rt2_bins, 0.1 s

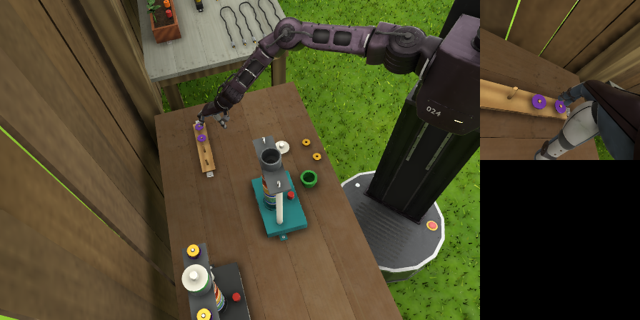R 334 -675 88, 0 0 -100, 37 -93 0, 79, tips 13 -6 105, 20 85 106, 5 85 105, -8 34 55, -18 33 50. Base. Camera 858 1 1099, -38 -41 -83, -61 78 -10

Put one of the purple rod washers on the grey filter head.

0 128 128 128 128 128 128 7 128 128 128 128 128 128 128 128 128 128 128 128 128 128 128 113 112 134
